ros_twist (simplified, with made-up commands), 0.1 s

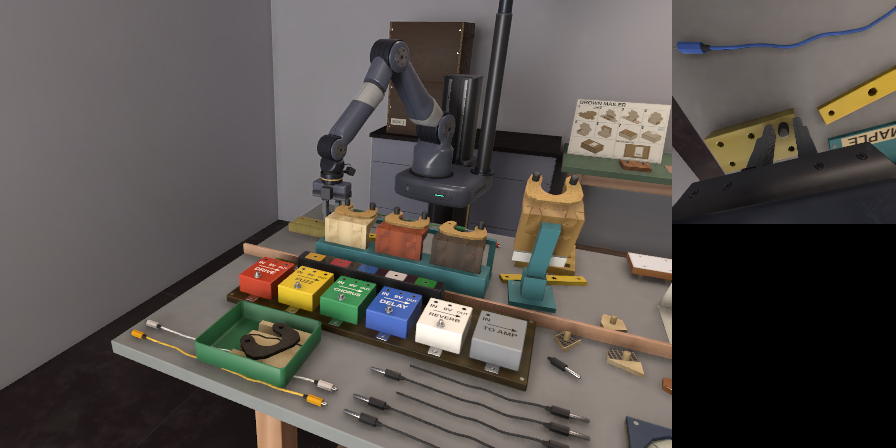R 552 -104 43, 0 1 -100, -16 99 1, 28. Base. Camera 1635 667 578, -76 -53 -38, -58 82 1

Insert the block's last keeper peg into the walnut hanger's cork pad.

twist: {linear: {x: 0.000, y: 0.000, z: 0.000}, angular: {x: 0.00, y: 0.00, z: 0.00}}
gripper: {position: 0.008}
cmd_vel: {linear: {x: 0.000, y: 0.000}, angular: {z: 0.00}}
